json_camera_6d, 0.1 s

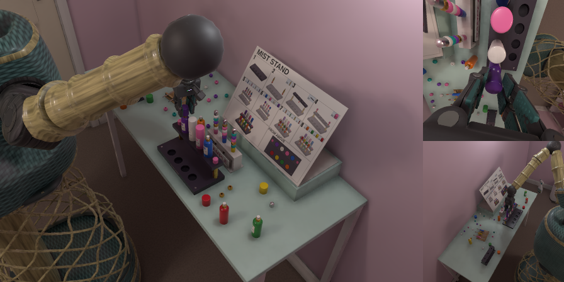R -93 -117 1402, -10 57 82, -91 28 -30, 28. Base. Camera 1901, 0 -70 -71
{"arm": {"position": [-0.093, -0.117, 1.402], "rotation": [0.402, 0.772, -0.493, -0.910, 0.280, -0.304], "gripper": 0.028}, "base": [0.000, 0.000, 0.000]}

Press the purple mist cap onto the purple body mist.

{"arm": {"position": [-0.093, -0.116, 1.403], "rotation": [0.402, 0.772, -0.493, -0.910, 0.280, -0.304], "gripper": 0.000}, "base": [0.000, 0.000, 0.000]}
